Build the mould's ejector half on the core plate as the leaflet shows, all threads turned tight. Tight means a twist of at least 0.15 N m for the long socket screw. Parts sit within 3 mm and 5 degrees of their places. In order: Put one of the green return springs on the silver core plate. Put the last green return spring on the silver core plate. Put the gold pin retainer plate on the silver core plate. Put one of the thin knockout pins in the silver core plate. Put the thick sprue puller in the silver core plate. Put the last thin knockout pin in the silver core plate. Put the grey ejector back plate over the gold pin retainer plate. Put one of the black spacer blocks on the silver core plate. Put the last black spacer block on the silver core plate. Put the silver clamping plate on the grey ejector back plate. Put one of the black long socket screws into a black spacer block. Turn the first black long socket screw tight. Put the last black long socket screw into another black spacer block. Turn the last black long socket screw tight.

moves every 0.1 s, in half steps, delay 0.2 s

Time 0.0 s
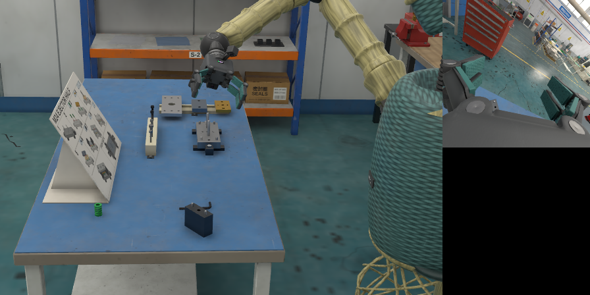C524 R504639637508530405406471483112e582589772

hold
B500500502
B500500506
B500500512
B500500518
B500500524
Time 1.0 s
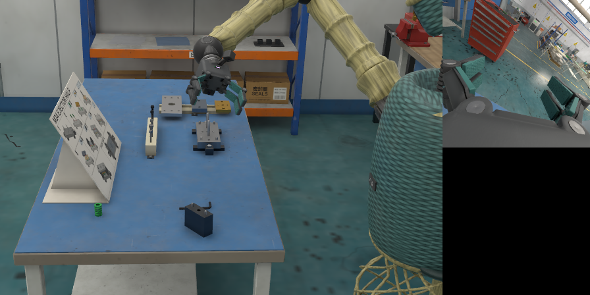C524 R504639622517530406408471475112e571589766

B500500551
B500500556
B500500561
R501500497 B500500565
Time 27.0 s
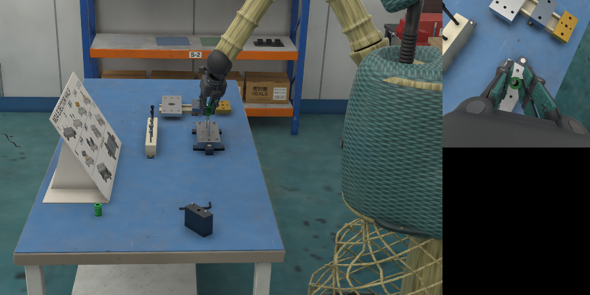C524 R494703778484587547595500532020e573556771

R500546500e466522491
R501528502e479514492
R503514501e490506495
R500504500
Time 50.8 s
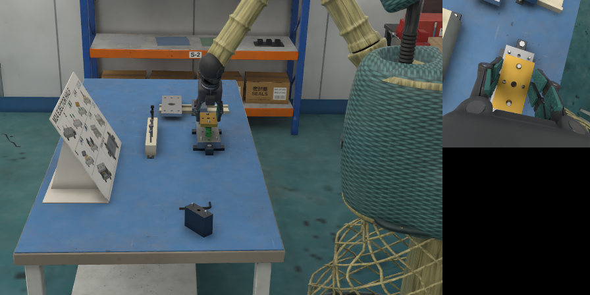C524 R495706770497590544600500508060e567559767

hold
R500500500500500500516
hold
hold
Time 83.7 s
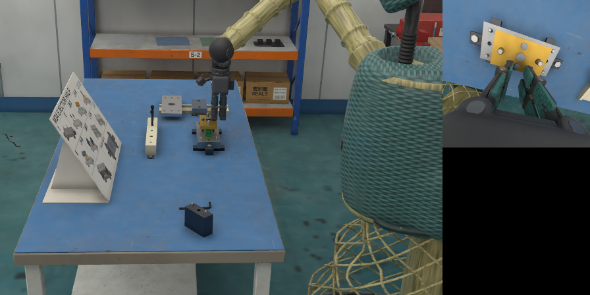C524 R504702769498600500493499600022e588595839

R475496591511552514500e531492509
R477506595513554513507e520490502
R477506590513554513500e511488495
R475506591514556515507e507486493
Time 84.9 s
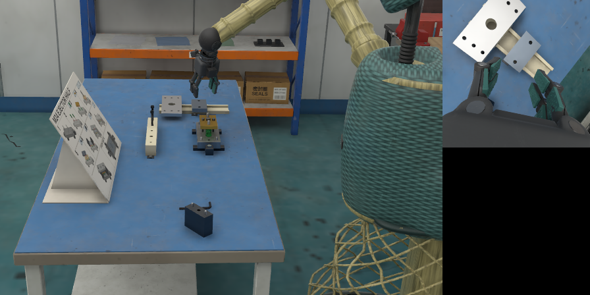C524 R488702827491593535590493542070e595589837

R485520559511536510500
R490526532506520506500
R497518514
R499504503
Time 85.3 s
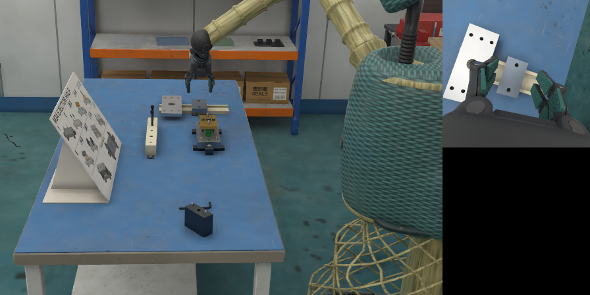C524 R484705842496590543599499511074e588589835

hold
hold
R502522499
R504542502500502500500
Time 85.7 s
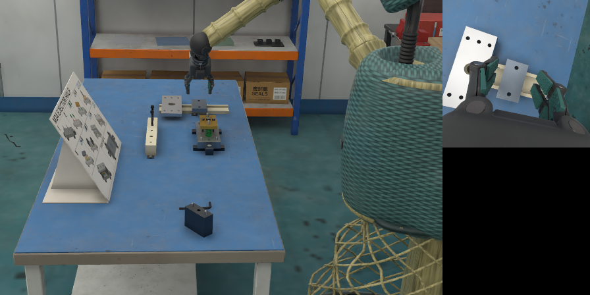C524 R484707844496590544600500510074e586590834

R504550502e483520506
R501546502e484522508
R502538499
R501526497
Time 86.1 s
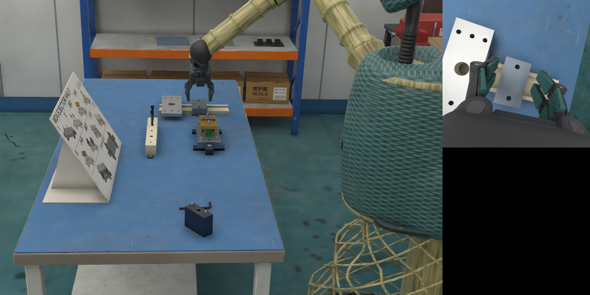C524 R484715844497590544600499509074e583593835

R501512497
hold
hold
hold
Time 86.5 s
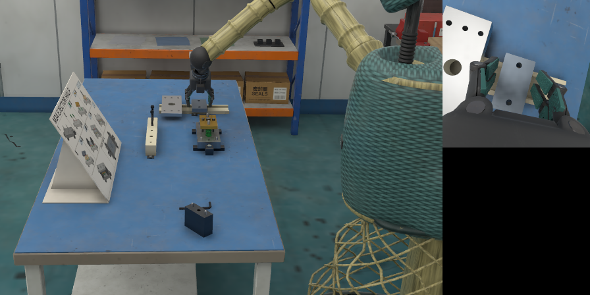C524 R484721844497590544600499509074e580595835

R499498498501500502460
R500498500501500502460
R500498500500500500460
R502500499500500500460
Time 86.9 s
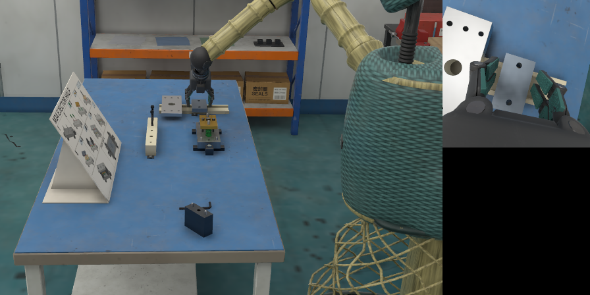C524 R484720844496589544600500509070e580595835

R502500499500500500490
R502500499500500500490
R502500499500500500490
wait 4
R502478496
R503456489e518482498
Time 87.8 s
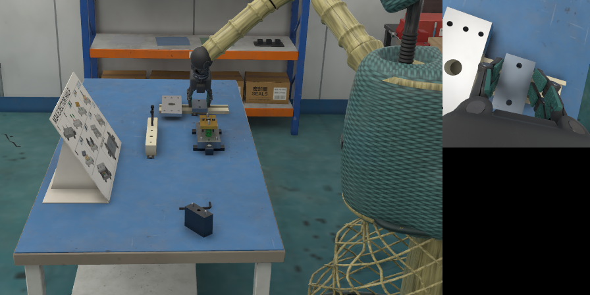C524 R484720844496590544600500509060e581595835

R506440461e520472490
R514438432e516462480
R521448413e509460473
R522460408e501462468
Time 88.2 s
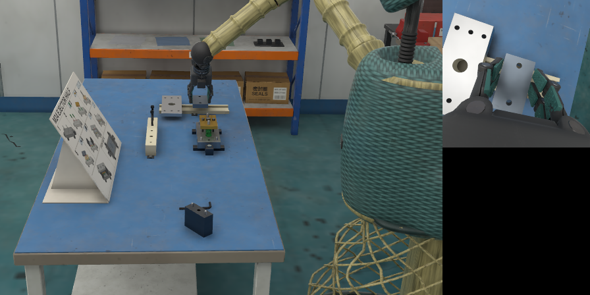C524 R485714841496590544600500509060e584592834

R524466407e499464465
R523466405e498466466
R525466404e496466464
R525466404e495468463
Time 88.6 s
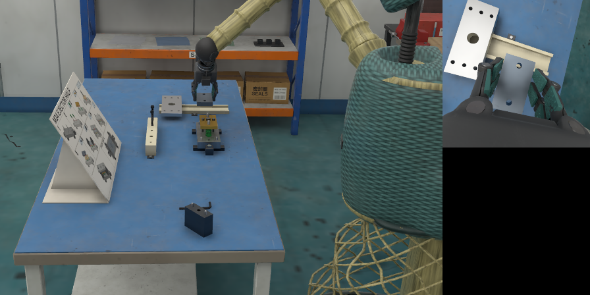C524 R490705822496589545600500509060e585583828

R522468403e493468459
R522468403e492468458
R523466405e494468457
R525466404e493470455
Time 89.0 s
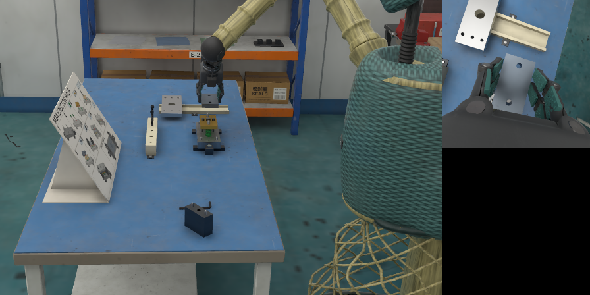C524 R496699801496589545600500509060e584576819

R523466405e492470453
R521470406500502500500e491472451
R522482408e483478451
R522498418
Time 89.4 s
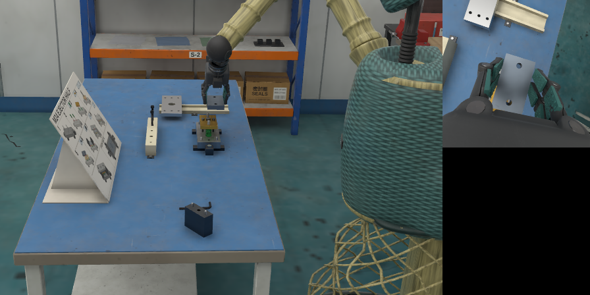C524 R501693781496589545600500509060e583569809

R514516447
R505528478
R500520493
hold
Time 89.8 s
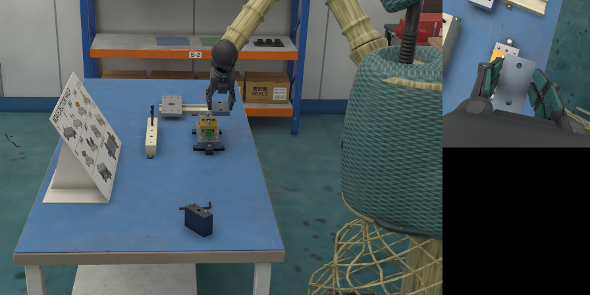C524 R505693765496589545600500508060e578565799

hold
hold
hold
hold
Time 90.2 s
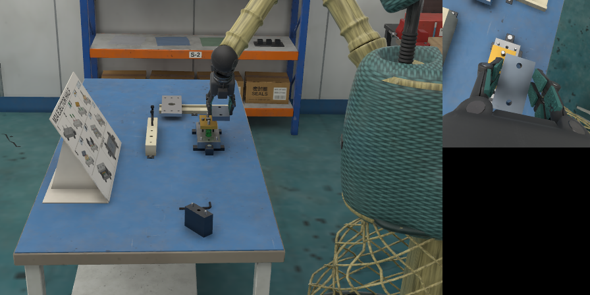C524 R505696764496589545600500508060e576566799

hold
hold
R502496499
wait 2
R482498509
R464502518498500501500e485518514
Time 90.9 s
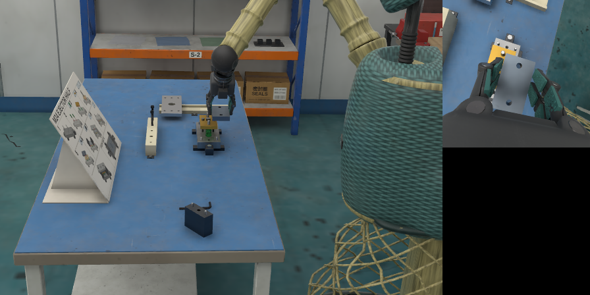C524 R505696764496589545600500508060e576566799

R456504523497500499500
R459504521
R474506512
R489508502
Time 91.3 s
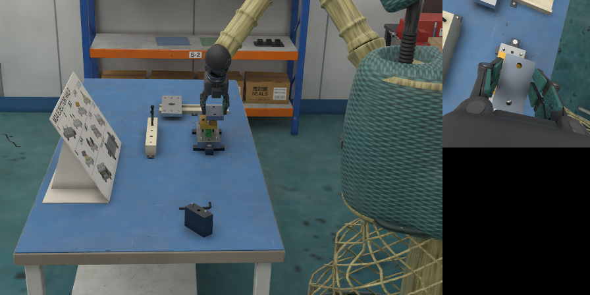C524 R499697768497590544600500508060e573569801

R497506499
R499504498
R501506497
R501508497
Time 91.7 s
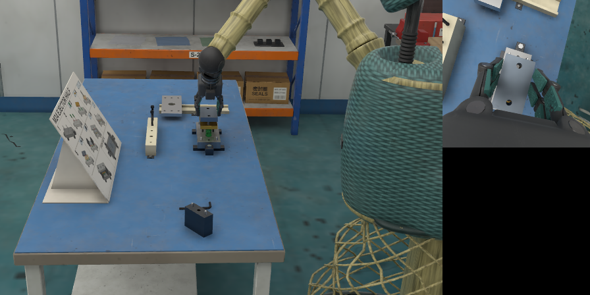C524 R495700770497590544600500508060e570571801

R501508497
R501508497
hold
R501498497
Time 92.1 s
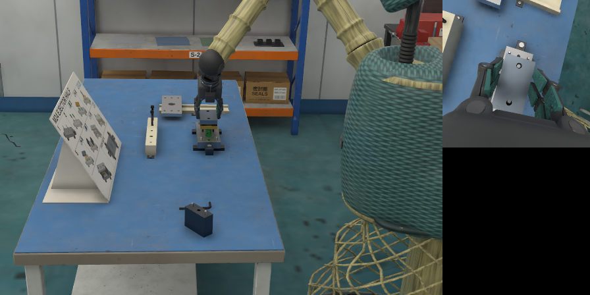C524 R495702770497590544600500508060e569572800

hold
R501496497498500501500
Re504506510
hold
hold
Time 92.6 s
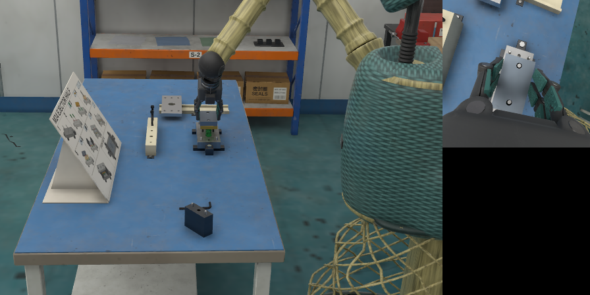C524 R495703770496590544600500508060e568572800

R502500499500500500516
hold
hold
hold
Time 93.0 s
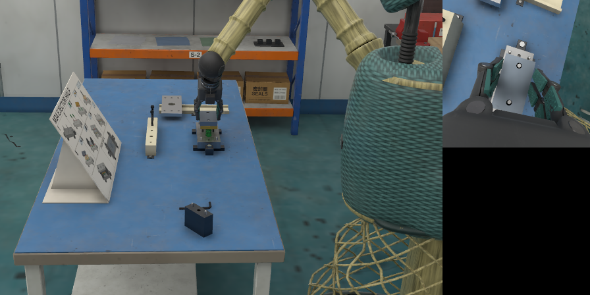C524 R495703770496590544600500508064e568573800

hold
hold
R496474500500506500500
R484452501500516500506
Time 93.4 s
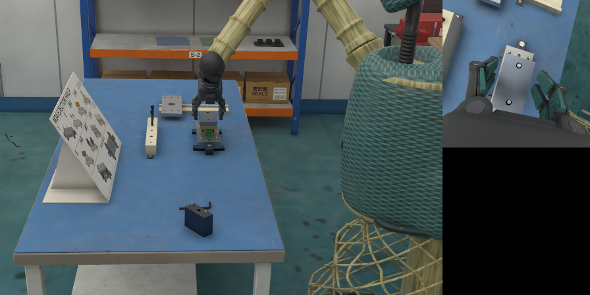C524 R495703770496590544600500508076e568573801

R468456501500534500500
R453478501500550500509e465512475
R444494502500558500500e450524473
R444500502500560500504e445528469
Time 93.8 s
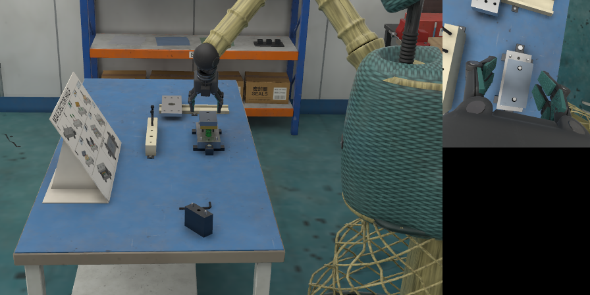C524 R492696770502590544600500494082e568571798

R446500501500558500500e448530469
R446500501501558502503e450532473
R446502501501558502500e452534476
R446502501500556500500e451536479
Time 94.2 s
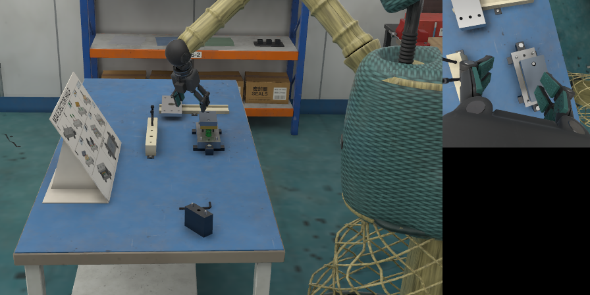C524 R479695770522590538587500451089e557577792

R445502499500556500503e455540481
R445502499501558502505e459540483
R446502501501558502500e462542488
R446502501501558502500e463542490
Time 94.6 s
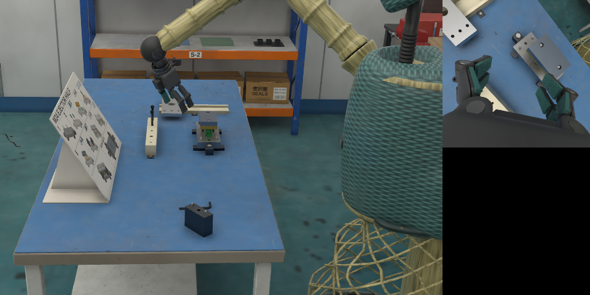C524 R467696770536590525557500418096e546585787

R446502501500558500500e464544492
R444502502500558500500e468544494
R444502502501558502500e472544497
R445502499501558502503
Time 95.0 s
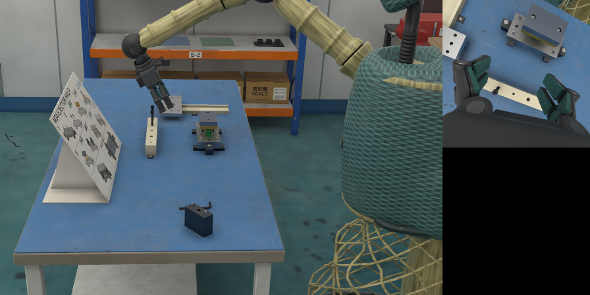C524 R455696771544590507515501401098e538595784

R445502499499558503500
R443502500499558503500
R443502500498558501500
R445502499500558500500
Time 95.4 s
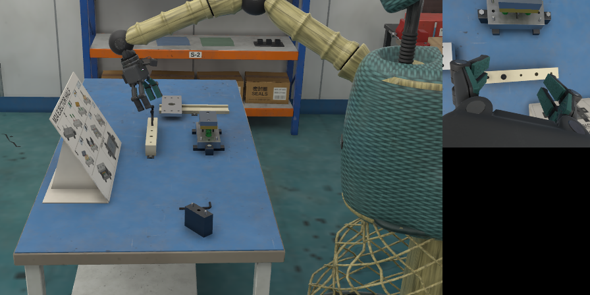C524 R442696771542590488470501405101e531605783

R444502502501558502500
R444502502499558503500
R443502500499558503500
R443502500501558502500
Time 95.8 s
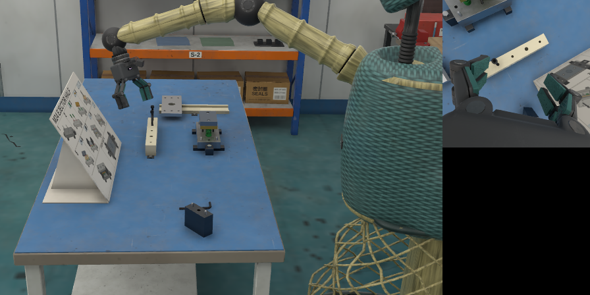C524 R429697771533590471431501428101e527613782

R443502500501558502500
R443500503499560503500
R443500503499560503500
R442502501499558503500
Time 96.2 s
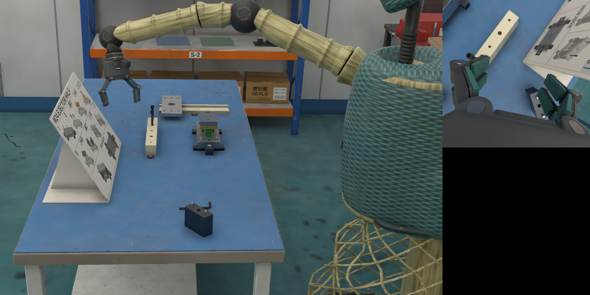C524 R418697771519590461408502460101e524619781

R442502501501558502500
R442502501501560502500
R444502502502558503500e498498494
R447504503502554503500e497500492
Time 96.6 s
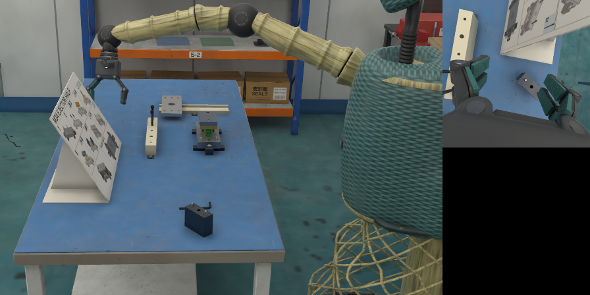C524 R404698772497590457400502510101e522623780

R462514503499540503500e495504489
R477526501499526503500e495504492
R488520500501512502500e498504497
hold
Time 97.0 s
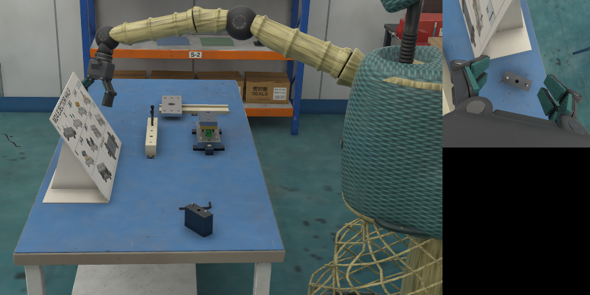C524 R393699772481590461412501547101e521625777

hold
hold
hold
R500528504500502500500
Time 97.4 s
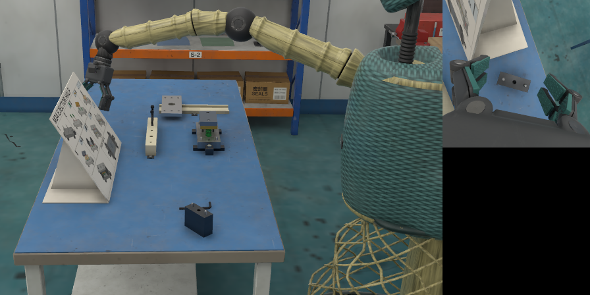C524 R391702773478590462414501552101e520625777

R499556510500504500500
R499570510
R499568506501502502500
R500552500
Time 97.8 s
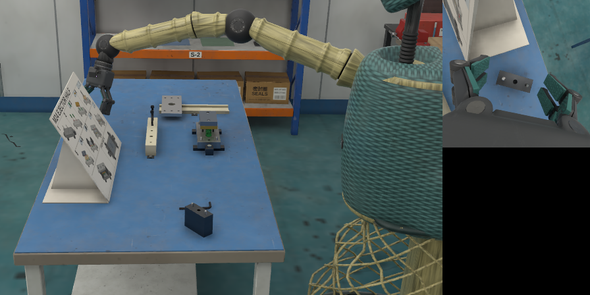C524 R391708774478590463415501553101e520628777

R502534499
R501516502
R501504502
hold
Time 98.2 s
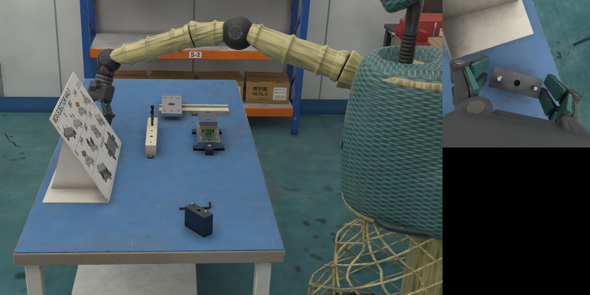C524 R391720774477590463415500553101e518633778

R500498496
R501500497500500500460
R502500499500500500460
R500498500500500500460
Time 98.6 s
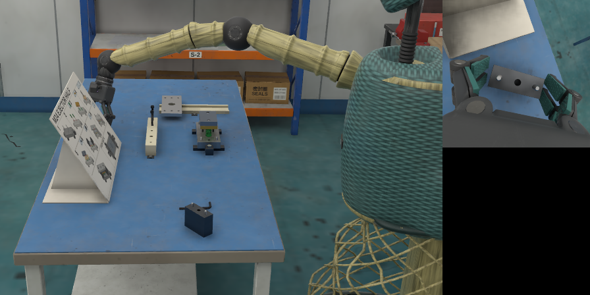C524 R391720775477590463416500554101e518634778

R499498498500500500460
R499498498500500500490
R499498498500500500490
R499498498500500500490
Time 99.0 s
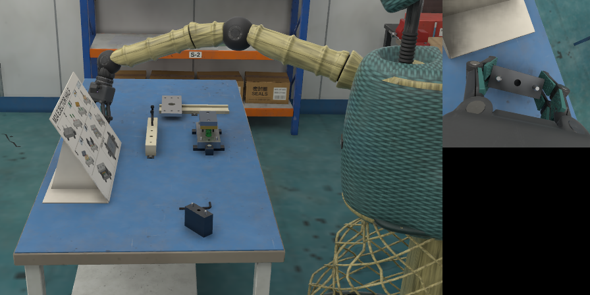C524 R391721775477590463416500554080e518634778

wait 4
R501474497
R502444499500498500500
R509406499501490502500
R525384503501478502500
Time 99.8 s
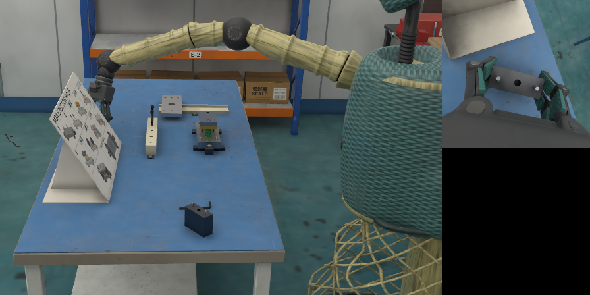C524 R391719774478590463415501553080e518633778

R540404503500462500500
R550440501500448500500
R554470499499442498500
R556478498497440499500
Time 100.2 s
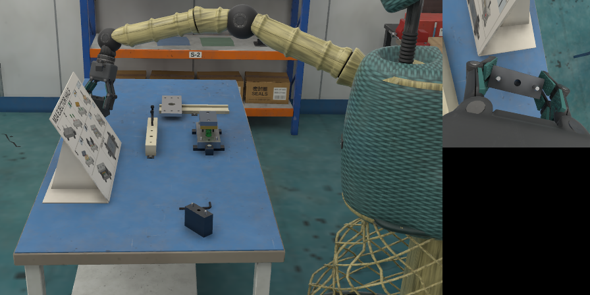C524 R397700774485590460406500533080e522623779

R556480498498440501500
R557480500500440500500
R557482500502440499500
R557484500500440500500
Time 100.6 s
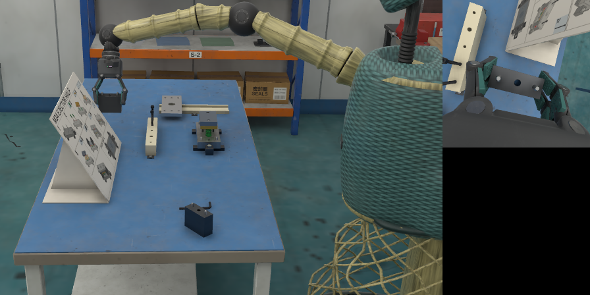C524 R409697774504590456401499489080e523622782

R557482500500440500500e508486509
R557482500499440498500e508484505
R554482499499440498500e510478496
R554482496500440500500
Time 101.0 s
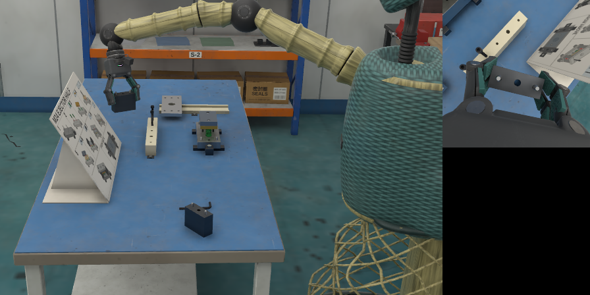C524 R421695774523590463416500446080e525619784

R556482498500440500500
R555480501500440500500
R555482501500440500500
R554482499502440499500
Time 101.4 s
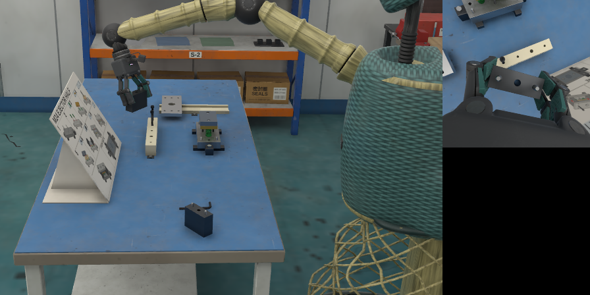C524 R433694774537590477449499414080e528612783

R554482499502440499500
R554482499499440498500e530456507
R554482499499440498500
R552482500500440500500
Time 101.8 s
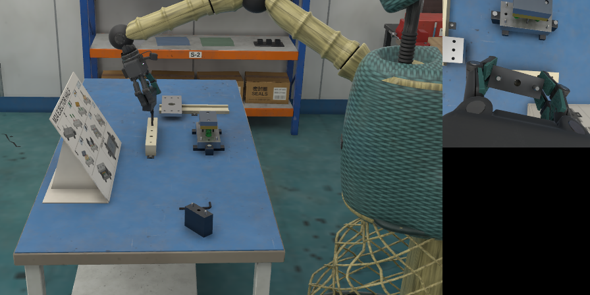C524 R445692774543590496492500400080e533601782

R554482499500442500500
R554480499500442500500
R554482499500440500500e542454518
R553482497499440498500
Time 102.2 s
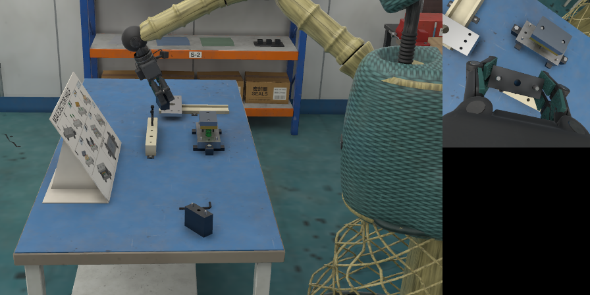C524 R455691775541590513532500405080e541591784

R553482497499442498500
R553482497500442500500
R552482496500442500500e553464528
R552482496499442498500
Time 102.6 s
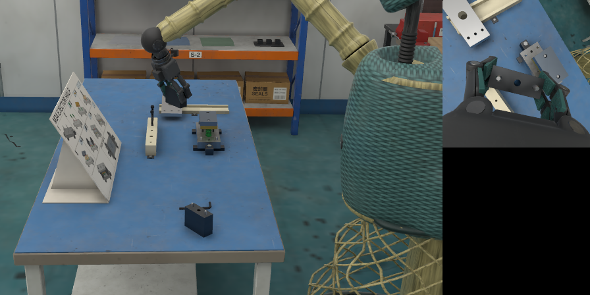C524 R468688775529590532575500433080e551581788

R551484499499442498500
R551486499500444500500
R552494496500444500500e556480540
R549506495499448498500e547492544
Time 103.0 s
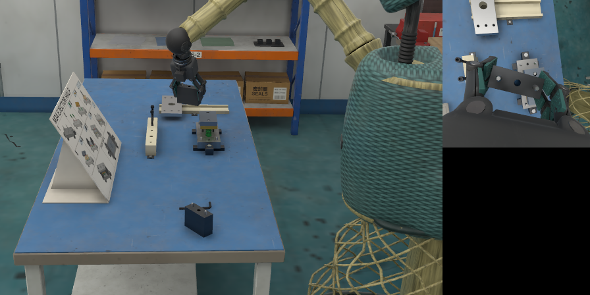C524 R479687775512590542596500473080e563573795

R534522498499464498500e524502530
R518530498500482500500
R506518498
R502500496
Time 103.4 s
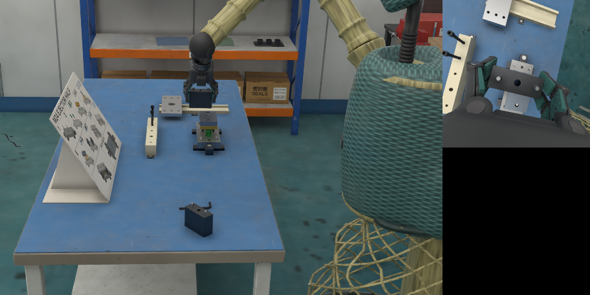C524 R488691775497590543600500507080e573570803

R502490496500500500500
hold
hold
R500492496
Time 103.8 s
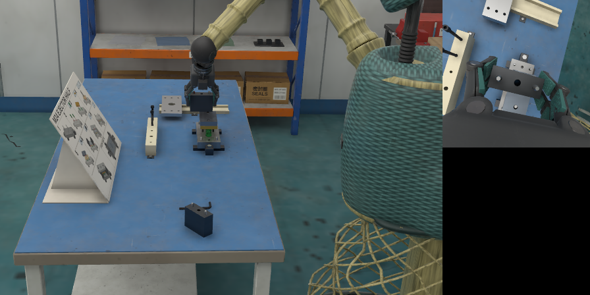C524 R488693775497590543600500508080e572571803

hold
hold
hold
hold
R509494514
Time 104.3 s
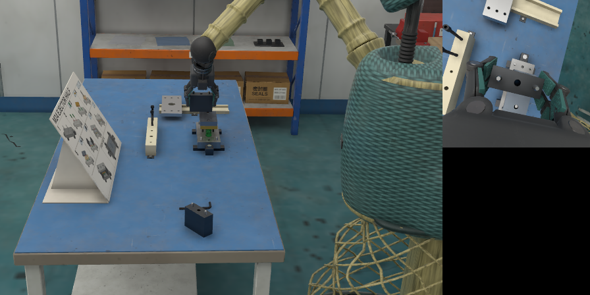C524 R488693775497590543600500508080e572571803

R514494529
R519494542
R521494548e532506536
R520494539
